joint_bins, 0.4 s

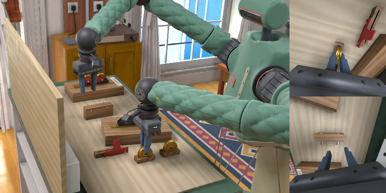R joints 122 20 -118 91 -60 76 -61, 802 13 127, 0 0 -100, 86 52 0, 41. L joints 126 67 -121 123 102 -84 67, 627 367 58, 1 0 -100, 28 -96 1, 13. Torso joints 485. Camera 857 1442 740, -18 -89 -41, -98 18 5

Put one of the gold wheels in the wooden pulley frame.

128 128 128 128 128 128 130 95 129 128 129 128 129 127 128 0 128
